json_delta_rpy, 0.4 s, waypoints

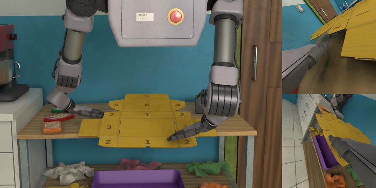R 247 -148 783, 8 8 -99, 71 70 11, 30, tips 55 104 74, 30 143 97, 5 155 100, -20 145 97, -44 122 85. L 600 270 790, 20 -19 -96, -56 78 -27, 29, tips 55 -104 74, 30 -143 97, 5 -153 102, -20 -145 97, -44 -122 85. Base. Camera -1346 89 1309, 98 -3 -18, -3 -100 -1

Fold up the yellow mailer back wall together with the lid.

{"right": {"position": {"x": -0.1, "y": -0.2, "z": -0.3}, "rotation": {"roll": -0.2, "pitch": 0.3, "yaw": 0.1}, "grip": 0.30, "thumb": {"thumb_x": -0.1, "thumb_y": -0.2, "thumb_z": 0.3}, "middle": {"middle_x": 0.0, "middle_y": -3.2, "middle_z": 3.7}, "ring": {"ring_x": 0.2, "ring_y": -1.1, "ring_z": 1.1}, "little": {"little_x": 0.2, "little_y": 0.1, "little_z": -0.1}}, "left": {"position": {"x": 22.0, "y": -51.9, "z": -4.4}, "rotation": {"roll": 2.4, "pitch": -6.8, "yaw": 1.2}, "thumb": {"thumb_x": -0.1, "thumb_y": 0.2, "thumb_z": 0.3}, "index": {"index_x": 0.0, "index_y": -0.1, "index_z": 0.5}, "ring": {"ring_x": 0.1, "ring_y": 0.0, "ring_z": 0.0}, "little": {"little_x": 0.2, "little_y": -0.1, "little_z": -0.1}}, "base": {"forward": 0.0, "left": 0.1, "turn_left": 0.0}}
